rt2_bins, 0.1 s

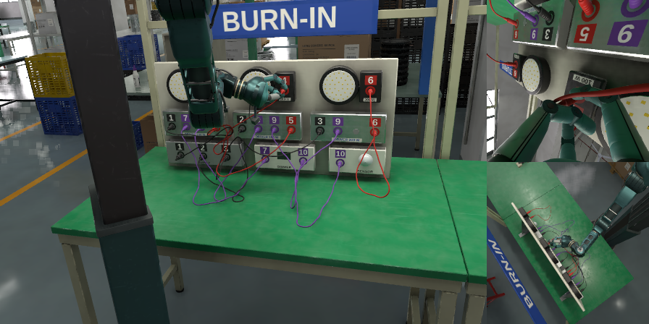R 483 381 325, 96 19 -20, -13 95 28, 21, tips 0 30 106, 11 6 147, -13 7 150. Base. Camera -152 -895 676, 32 87 -39, 93 -37 -7

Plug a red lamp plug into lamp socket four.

0 128 129 128 128 128 128 243 128 128 128 128 128 128 128 128 128 128 128 128
